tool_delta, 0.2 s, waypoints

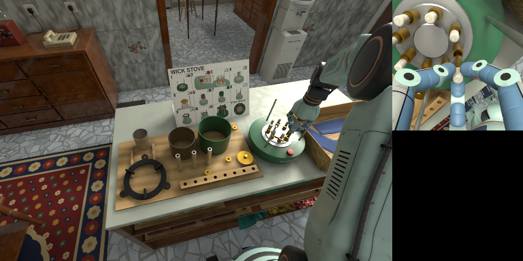R 412 560 481, 0 100 -1, 38 -1 -92, 7, tips 0 -11 146, 10 6 145, -10 6 145. Base. Head -12 50. Camera 1534, 0 77 64, 100 0 0

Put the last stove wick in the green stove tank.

R501500503501501500493t500507497i492495496m508495496 B500500500
